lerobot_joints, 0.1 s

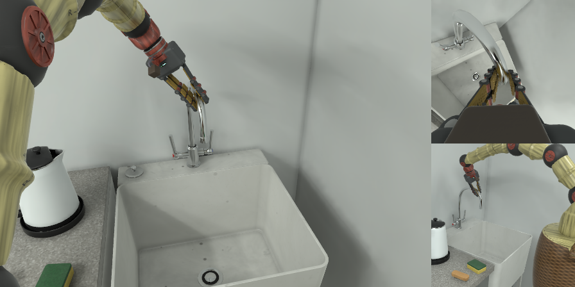R joints 11 48 24 42 -37 65 27, 811 -301 1186, -1 -55 -83, -37 -77 52, 25. Torso joints 443. Camera -115 -168 1587, 85 -16 -51, -21 -98 -3
{"j1.pos": 10.8, "j2.pos": 47.7, "j3.pos": 24.2, "j4.pos": 42.1, "j5.pos": -37.1, "j6.pos": 64.6, "j7.pos": 27.4, "grip.pos": 19, "t1.pos": 443.1}

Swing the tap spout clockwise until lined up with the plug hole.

{"j1.pos": 10.1, "j2.pos": 48.9, "j3.pos": 23.2, "j4.pos": 41.0, "j5.pos": -37.0, "j6.pos": 67.4, "j7.pos": 28.2, "grip.pos": 0, "t1.pos": 443.2}
